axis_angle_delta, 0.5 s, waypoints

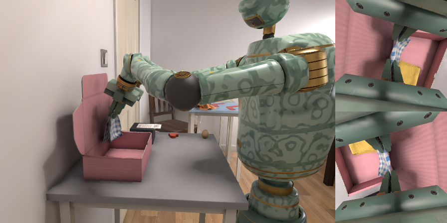R 636 -49 182, 44 22 -87, 89 0 45, 4. L 636 24 184, 43 -21 -88, -90 -1 -44, 5. Base. Camera 397 860 369, 4 -98 -20, -100 -5 2

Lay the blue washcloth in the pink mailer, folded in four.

right position: 1.2 -0.1 -7.7; rotation: -0.27 -0.96 -0.05 1.5; gripper: 0.0
left position: 1.1 0.0 -7.7; rotation: -0.09 -0.99 0.05 1.6; gripper: 0.4
base: 0.0 0.0 0.0
